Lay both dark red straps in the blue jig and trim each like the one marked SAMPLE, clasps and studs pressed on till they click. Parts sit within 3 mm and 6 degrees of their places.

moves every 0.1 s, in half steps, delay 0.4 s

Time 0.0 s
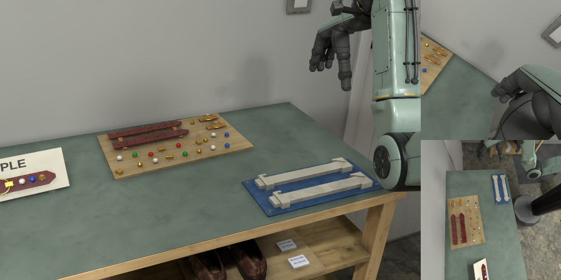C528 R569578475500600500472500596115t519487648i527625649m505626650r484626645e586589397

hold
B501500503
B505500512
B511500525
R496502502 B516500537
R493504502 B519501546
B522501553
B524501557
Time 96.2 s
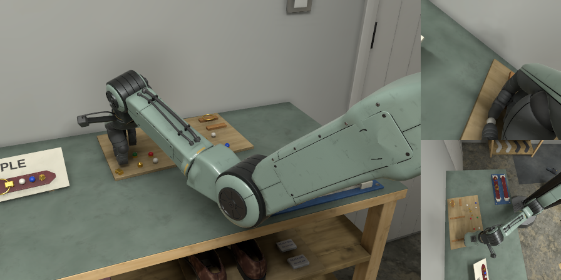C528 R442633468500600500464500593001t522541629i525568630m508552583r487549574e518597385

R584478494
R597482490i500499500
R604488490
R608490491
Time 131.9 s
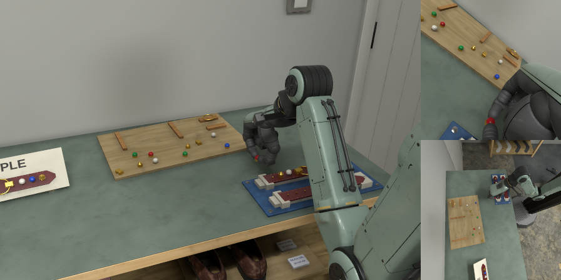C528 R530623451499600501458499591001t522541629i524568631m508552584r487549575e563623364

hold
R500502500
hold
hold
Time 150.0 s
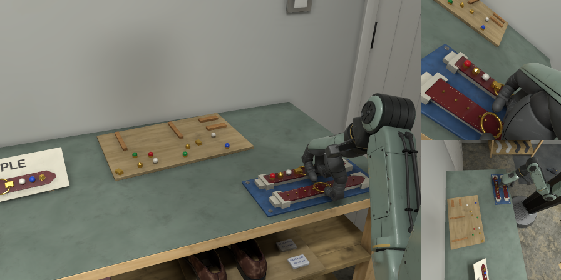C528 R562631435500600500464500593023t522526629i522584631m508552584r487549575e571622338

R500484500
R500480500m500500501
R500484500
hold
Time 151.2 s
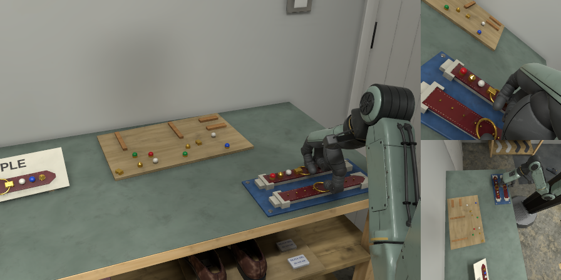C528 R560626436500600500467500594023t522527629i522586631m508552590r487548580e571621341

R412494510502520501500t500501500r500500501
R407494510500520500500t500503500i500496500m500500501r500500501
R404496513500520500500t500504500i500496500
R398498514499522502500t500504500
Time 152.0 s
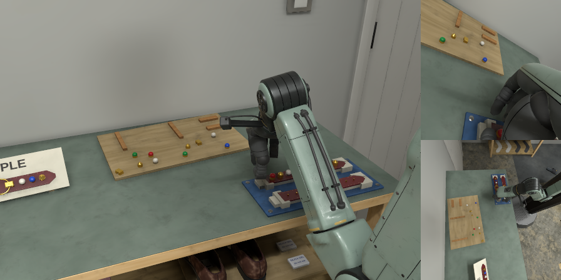C528 R523622440501600500500500600012t522534628i523576631m508552589r487548580e562620352

R396502513499520502500t500501500i500500501m500501500r500500501
R395502512501522503500t500501500i500499500r500501500
R395502512502522501500m500500499r500500499
R394504514500522500500t500501501i500501500m500500501r500500501
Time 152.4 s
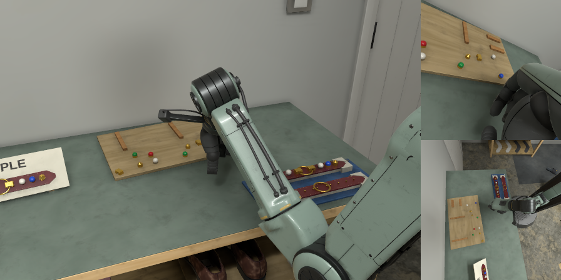C528 R500622443501600500517500598008t522536628i524575630m508552589r487548579e548616361

R398506514499522502500t500501501i500501500r500499501
R406508512501522503500r500500501
R416510511502520501500
R426512509502518501500
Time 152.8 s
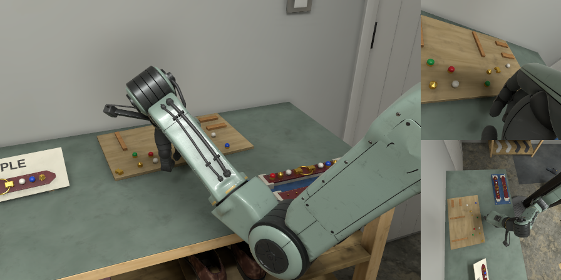C528 R476623446501600500534500594008t522537628i524574630m508553588r487549579e531608369

R436514508501518503500
R455516507501516503500
R474514506501514503500
R490508501
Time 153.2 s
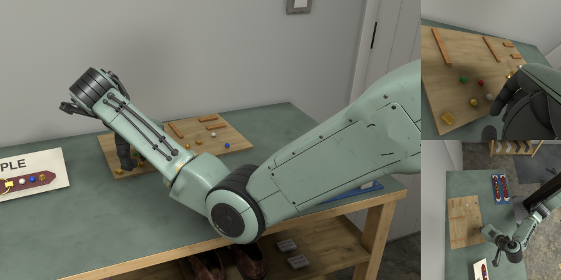C528 R456625449501600500549500587007t522537629i524575630m508553590r487548580e514596375

hold
R500500500500500500500
hold
hold
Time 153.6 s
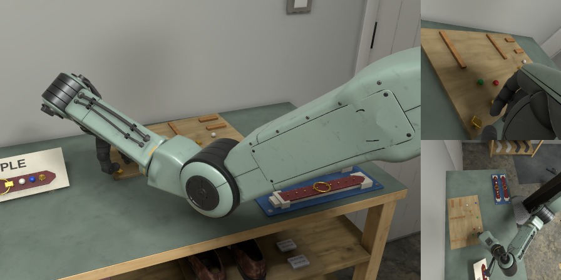C528 R447628450500600500559500581007t522537629i524575630m508553590r487548580e505586378

R498504503500502500500
R494508506500506500500
R492514507500506500500
R493518505500504500500
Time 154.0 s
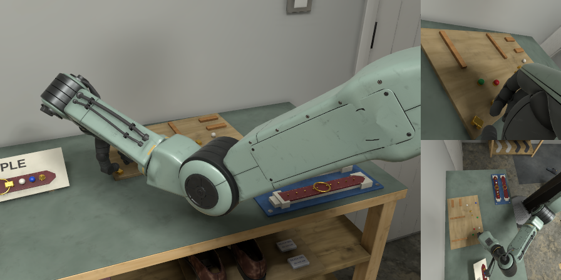C528 R447628450500600500559500581007t522537629i524575630m508553590r487548580e504585378

R496516503
R499514502
R502512501
R500508500
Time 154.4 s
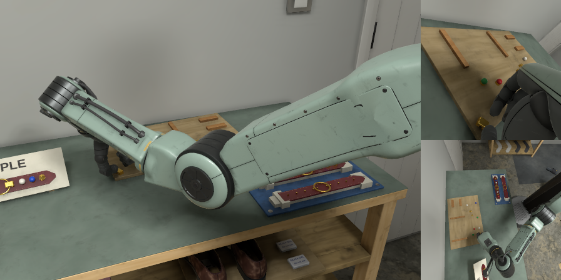C528 R446630451500600500562500579007t522537629i524575630m508553590r487548580e503583379

R500506500
hold
hold
Rt500503500i500497501
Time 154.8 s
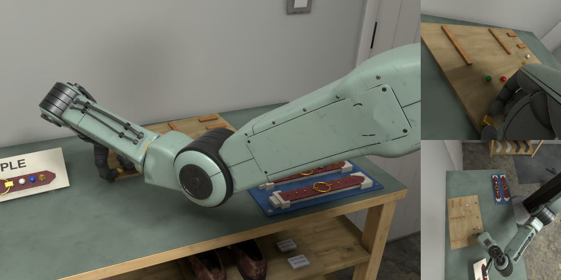C528 R446634452500600500562500578007t522537629i524575630m508553590r487548580e502582379

Rt500505500i500496501
Ri500495501
Rt500503500i501495500
Rt500503500i501495500
Rt500500499i500499499m500500499r500500499
Rm500500497r500500497
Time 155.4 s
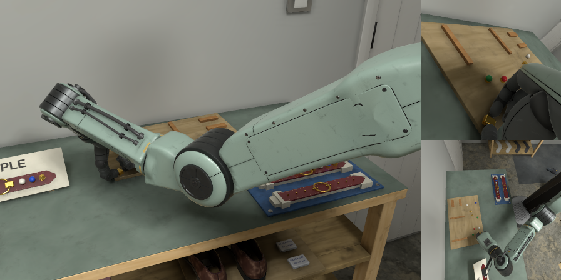C528 R446634452500600500562500578004t522540629i524573631m508553590r487548580e502582379

R499502497m500499496r500500496
R500500500t500502499i500498500m500500496
R500498500m500500497r500501497
Rm500500498
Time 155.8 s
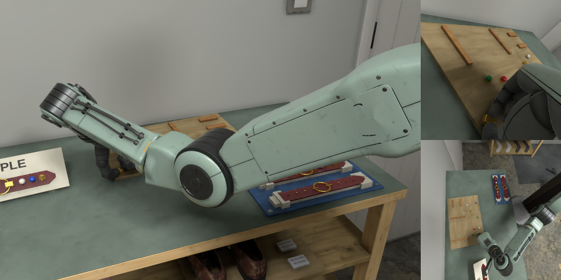C528 R446634452500600500562500578000t522542629i525569631m508553590r487549579e503582379

R500496500
Rt501502499m500500499
hold
R500498500
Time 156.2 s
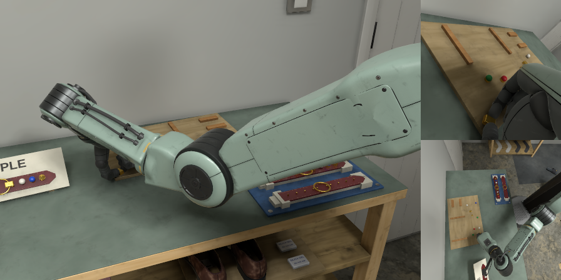C528 R446634452500600500562500578000t522541628i524569631m508553585r487549575e502582379

hold
hold
R503486499500498500500
R509474500500494500500t500501500
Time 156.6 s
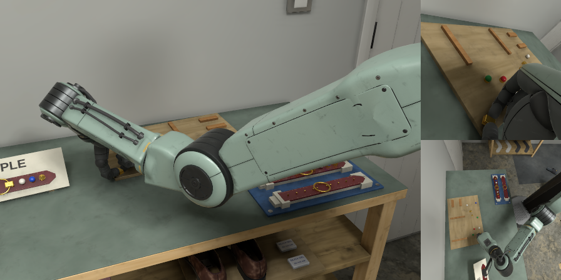C528 R446633452500600500562500578000t522541628i524569631m508553584r487550574e502582379

R527472501500488500500
R546476500500484500500m500500501r500500501
R561480497500480500500
R571484496500480500500
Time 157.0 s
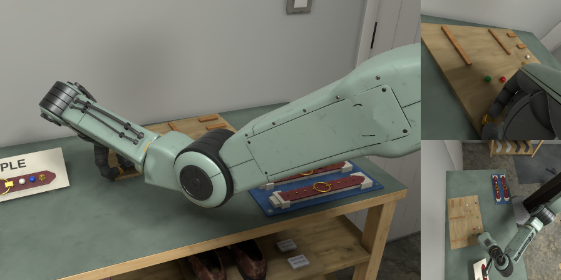C528 R446632451500600500562500579000t523542628i524569631m508553584r487550574e503582379

R577488497500480500500
R586490498498480499500
R597490495499478497500m500500501
R604492494501476498500
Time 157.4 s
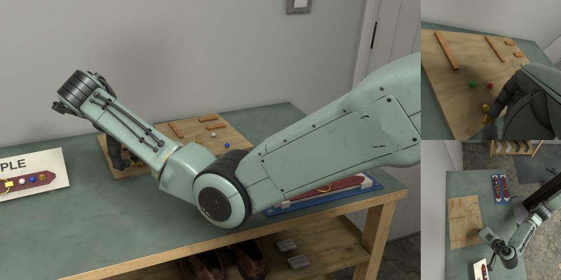C528 R455626451500600500552500585001t523541629i524569631m508553584r487550575e511592377

R607494493500478500500
R606496491498478499500
R607498489499478497500
R607498489499478497500
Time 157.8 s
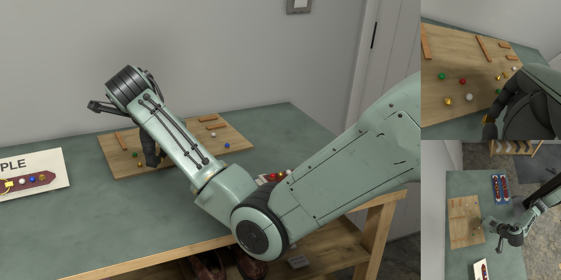C528 R471624451499600500540500592001t522541629i524569631m508553584r487550575e527604372

R607498489500478500500
R605500488500480500500
R606502486498480499500
R606502486499478497500
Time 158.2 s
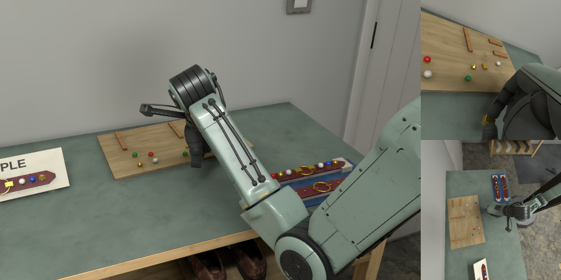C528 R497622448500600500521500598001t522541629i524569631m508552585r487550575e544613366

R607502484501478498500
R603504484500480500500
R598506484498480499500
R591508484499480497500
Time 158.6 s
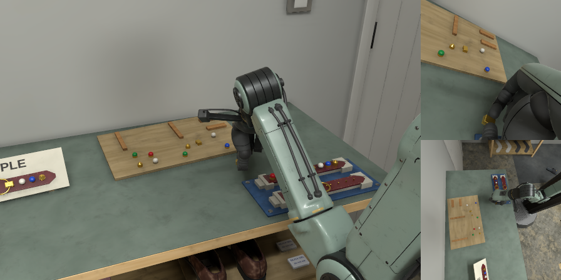C528 R521622446499600500504500600001t522541629i524569631m508552585r487550575e559619358

R588508485501480498500
R584508485500480500500
R575512485498482499500
R560514490499482497500
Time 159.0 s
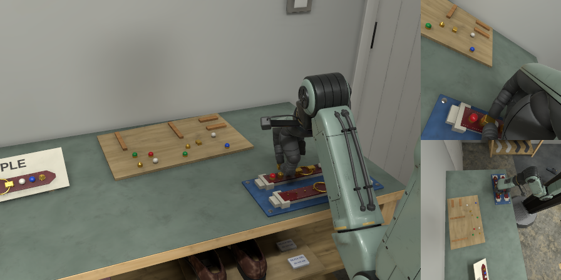C528 R544623442499600500487500599001t522541629i524569631m508552585r487550575e568621349

R538514494501486498500
R518512496500490500500
R505506498498496499500
hold
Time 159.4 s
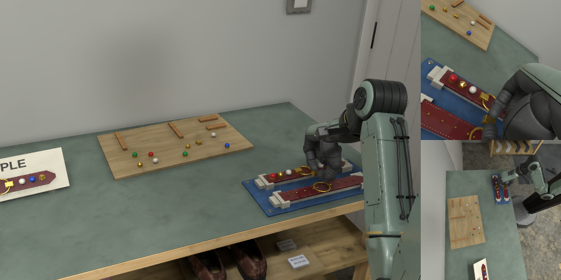C528 R562625439499600500472500596001t522541629i524569631m508552585r487550575e571621344

R500500500
hold
hold
R500500500500504500500
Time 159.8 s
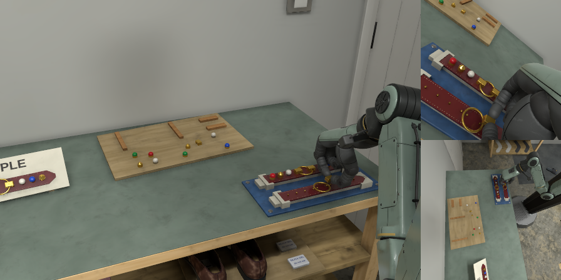C528 R568627438499600501464499593001t522541629i524569631m508552585r487550575e572621343

R500502500500508500500
R499504497500510500500
R499506497500510500500
R500506500500508500500
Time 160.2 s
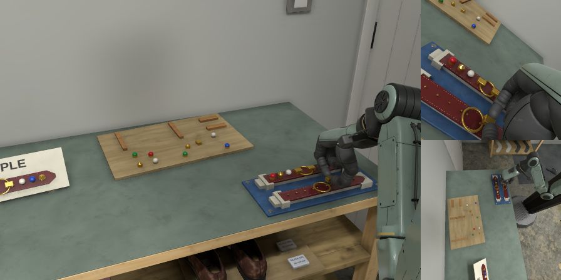C528 R568627438500600500465500594001t522541629i524569631m508552585r487550575e572621343

R500508500
R500510500
R500510500
hold
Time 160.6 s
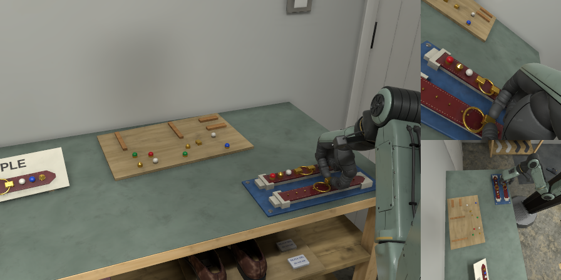C528 R568628437500600500471500596001t522541629i524569631m508552585r487550575e572621341

hold
hold
hold
Rt500501500i500499500
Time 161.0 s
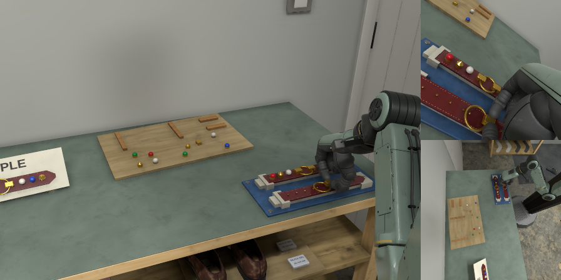C528 R568630438500600500472500596001t522541629i524569631m508552585r487550575e571621340

Rt500501500i500499500
Rt500499500i500501500
hold
Rt500498500i500502500
hold
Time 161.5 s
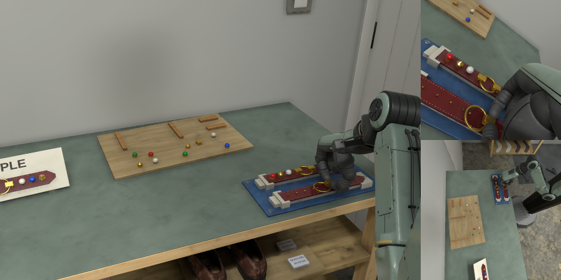C528 R568630438500600500472500596001t522541629i524569631m508552585r487550575e571621340

Rt500496499i499505500
Rt500497499i499505500
Rt500499500i499505500
Rm500500502r500499502
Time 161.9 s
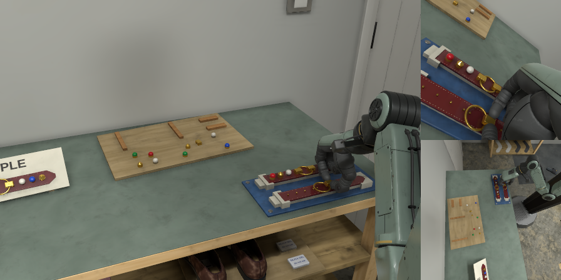C528 R568630438500600500472500596002t522540629i524570630m508553585r487550575e571621340

Rm500500503r500499503
Ri500499500m500500503r500499504
Ri500499500m500500502
hold
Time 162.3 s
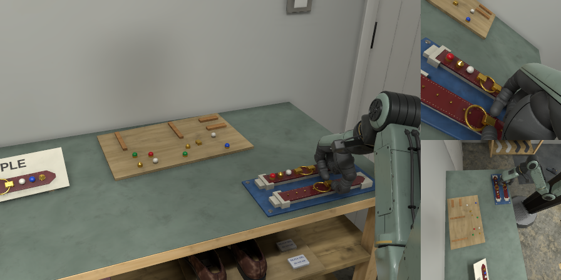C528 R568630438500600500472500596008t522537628i524575630m508553585r487550575e571621340

Rm500500501
R500498500
R500492500
R500486496
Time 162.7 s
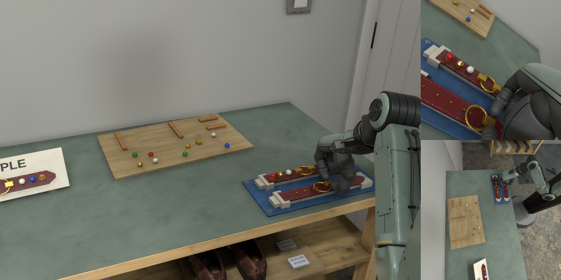C528 R568630438500600500472500596007t522537629i524575630m508552588r487548579e571621340

R501488487
R503492479
R504496477
R503500483
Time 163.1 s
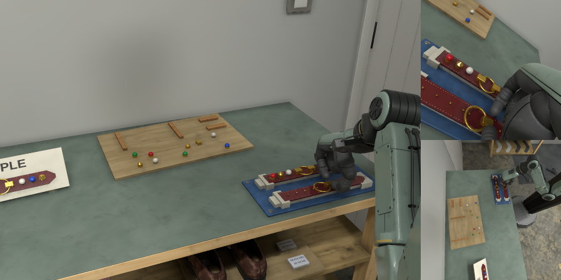C528 R568629437500600500472500596007t522537629i524575630m508552589r487548579e571621340

R502506492
R501510498
R500516500
R500518500
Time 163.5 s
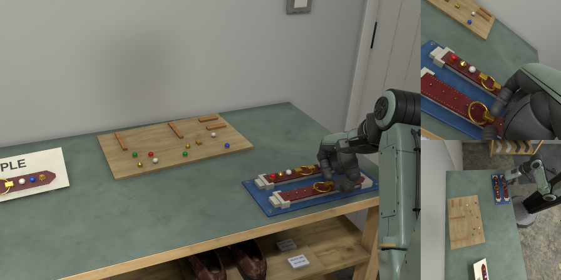C528 R568628433500600500472500596007t522537629i524575630m508552589r487548579e571622338

R501522498i500501502
R501524498
Ri499502504
R500518496
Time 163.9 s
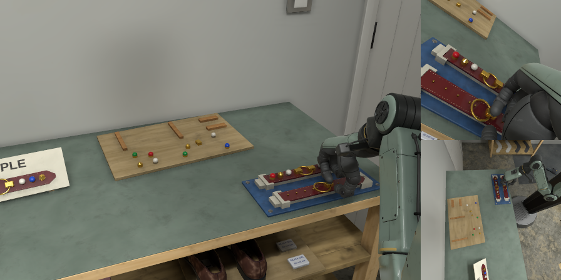C528 R568629433500600500472500596007t522537629i524574629m508552589r487548579e571621336

R500504496i499503506
R499490497i499503506
R500480500
R500476500
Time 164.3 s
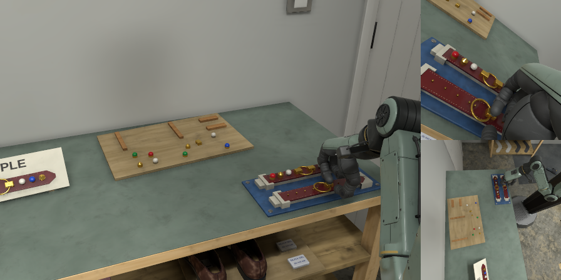C528 R568630433499600502472498596006t522538629i524574627m508552589r487548579e571621335

Ri500499498
R500494500i500499497
hold
hold
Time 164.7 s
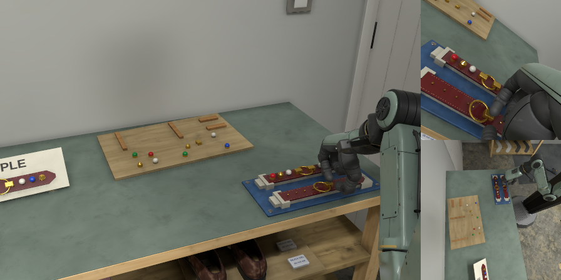C528 R568627433500600500472500596008t522538629i523576634m508552589r487548579e571622337

hold
R496494503500508500500
R489488508500516500500
R474486518500522500500
R462486527500526500500
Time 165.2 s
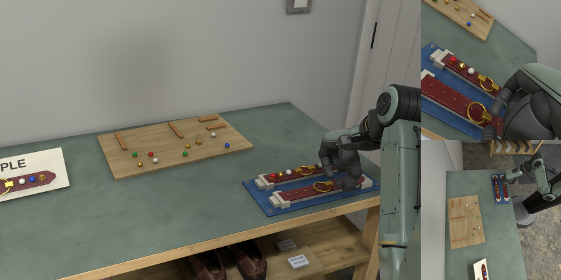C528 R568625433500600500472500596007t522537629i524575631m508552589r487548579e571622339

R449488538500532500500
R437490547500534500500
R428490551501536498500
R423492551501536498500
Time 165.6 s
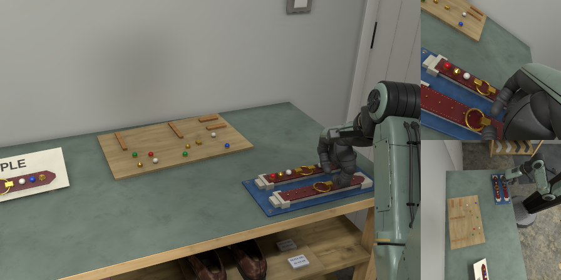C528 R567624434500600500480500598007t522537629i524575631m508552589r487548579e571621341

R421494555502536501500
R420496556502536501500
R420498556502534501500
R419500558502534501500
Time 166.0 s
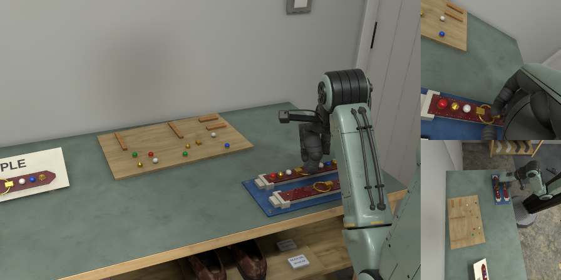C528 R553621444500600499509501600007t522537629i524575631m508552589r487548579e568620351

R419502558500536500500
R420502556500536500500
R421504555502534501500
R424504554502534501500
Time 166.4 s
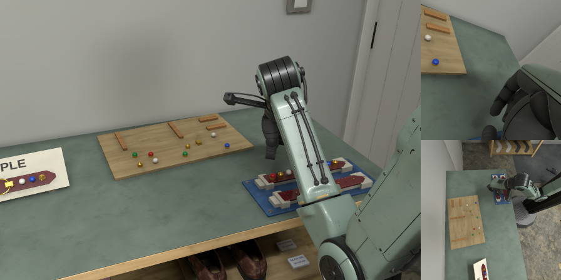C528 R535620457500600500536500593007t522537629i524575631m508552589r487548579e557616366

R432506549502532501500
R437508543502530501500
R444510540502528501500
R449510538502526501500
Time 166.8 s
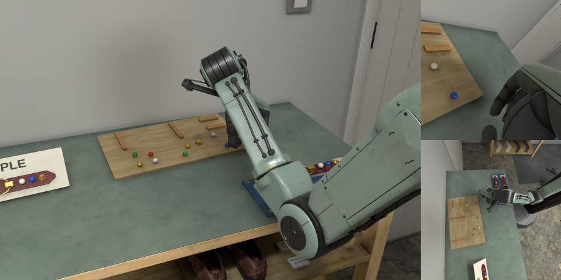C528 R517621469500600500560500580007t522537629i524575631m508552589r487548579e542607380

R453510535499524502500
R458512529499524502500
R464516523502524501500
R475518516502520501500
